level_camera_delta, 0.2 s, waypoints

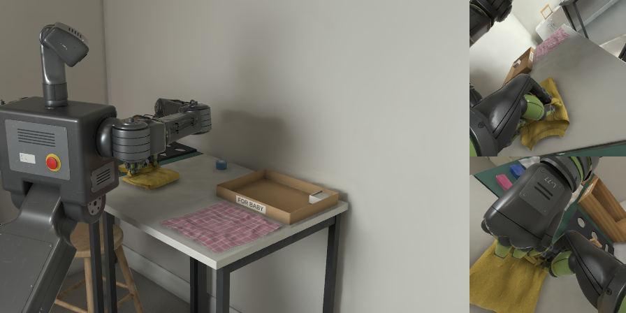R -293 706 2060, 16 97 -16, -76 23 61, 0, tips 15 35 125, 24 49 125, 4 52 126, -12 47 122, -28 49 109. L -349 709 1981, 16 98 -12, -77 21 61, 1, tips 15 -36 125, 21 -51 126, 5 -52 126, -13 -48 122, -27 -49 110. Base. Camera 753, 1 31 95, 100 -2 0

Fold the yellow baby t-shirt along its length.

R499501500500500500499t502526490i496488495m501492496r500500500l500500500 L500500500500500500499t503475490i498514494m500508496r500500500l500500500
